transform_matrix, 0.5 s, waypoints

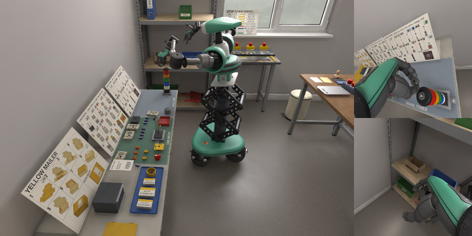R 481 -401 321, 30 24 -92, 62 -78 0, 43, tips 15 7 124, 15 86 126, 6 44 74, -10 40 66, -21 39 60. L 493 183 278, 1 0 -100, -66 -76 -1, 17, tips 15 -32 124, 23 -64 125, 7 -64 125, -10 -42 57, -22 -42 51. Base. Camera -273 1862 942, 30 -78 -55, -94 -35 -1
right matrix: 0.721 0.623 0.303 0.481 0.575 -0.782 0.241 -0.401 0.387 0.000 -0.922 0.321; gripper: 0.043; thumb: 0.015 0.007 0.124; index: 0.015 0.086 0.126; middle: 0.006 0.044 0.074; ring: -0.010 0.040 0.066; little: -0.021 0.039 0.060
left matrix: 0.755 -0.656 0.010 0.493 -0.656 -0.755 -0.002 0.183 0.009 -0.005 -1.000 0.278; gripper: 0.017; thumb: 0.015 -0.032 0.124; index: 0.023 -0.064 0.125; middle: 0.007 -0.064 0.125; ring: -0.010 -0.042 0.057; little: -0.022 -0.042 0.051
base: 0.000 0.000 0.000

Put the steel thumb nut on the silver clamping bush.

right matrix: 0.722 0.622 0.304 0.480 0.573 -0.783 0.242 -0.401 0.389 -0.001 -0.921 0.321; gripper: 0.042; index: 0.015 0.086 0.125; middle: 0.006 0.044 0.073; little: -0.022 0.039 0.060
left matrix: 0.784 -0.620 0.000 0.467 -0.620 -0.784 -0.006 0.162 0.004 0.004 -1.000 0.284; gripper: 0.003; thumb: 0.015 -0.039 0.122; index: 0.023 -0.061 0.124; middle: 0.007 -0.061 0.124; ring: -0.011 -0.042 0.056; little: -0.021 -0.041 0.052
